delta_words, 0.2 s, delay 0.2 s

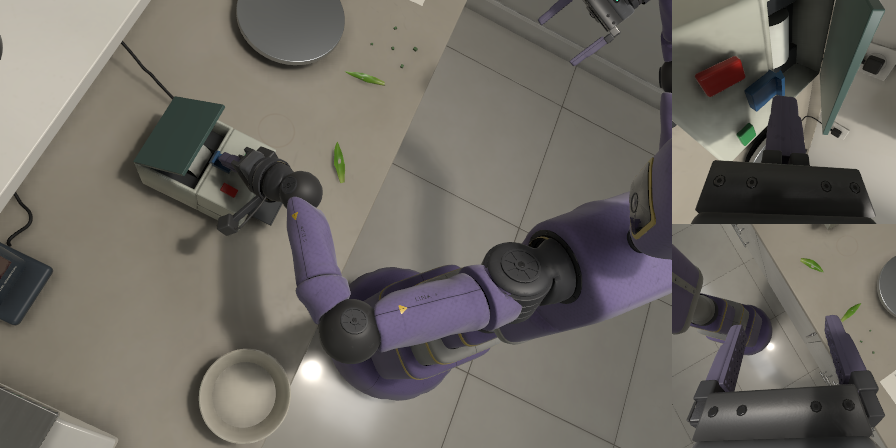R 477 660 498, -60 67 -43, -64 -9 76, 68. L -10 890 353, -62 62 48, -48 -78 39, 0. Camera 1032, 18 95 27, 98 -19 0

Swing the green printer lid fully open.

R right 0 tipaway 0 L left 16 up 6 away 5
